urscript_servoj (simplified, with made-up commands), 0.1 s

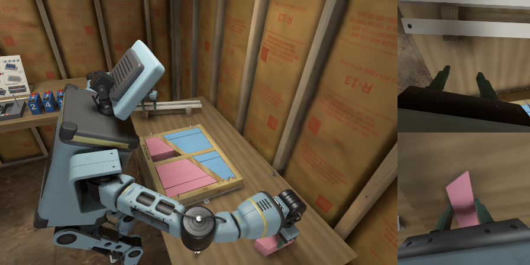R joints 111 53 -81 52 85 -90 -2, 596 -534 45, 0 0 -100, -1 100 0, 49. L joints 110 92 -75 125 95 -97 -81, 356 442 110, 0 0 -100, 91 -42 0, 63. Torso joints 401. Base. Camera 134 -809 843, 34 73 -59, 92 -40 4
right: servoj([1.9296, 0.9228, -1.4140, 0.9107, 1.4801, -1.5761, -0.0324])
right: rq_move(142)
left: servoj([1.9205, 1.5972, -1.3020, 2.1795, 1.6526, -1.6876, -1.4115])
left: rq_move(110)
set_torso([0.401])
set_base([0.000, 0.000, 0.0000])

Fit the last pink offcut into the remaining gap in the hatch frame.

right: servoj([1.9532, 0.9250, -1.4068, 0.9154, 1.4756, -1.6050, -0.0304])
right: rq_move(147)
set_base([0.000, 0.000, 0.0001])
